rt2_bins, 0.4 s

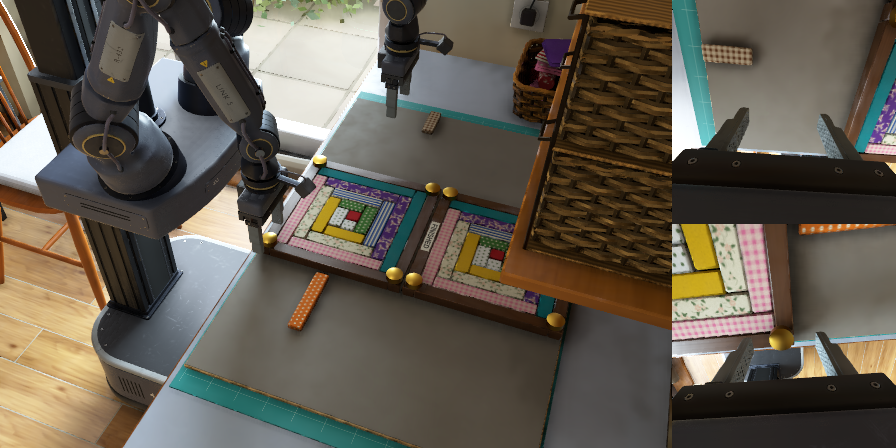R 327 -157 802, 0 0 -100, 0 -100 0, 72. L 447 241 867, 0 0 -100, 0 -100 0, 79. Camera 785 -948 1716, -27 66 -70, 93 37 -1

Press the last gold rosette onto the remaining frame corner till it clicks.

0 128 84 168 128 128 128 69 128 128 128 128 128 128 71
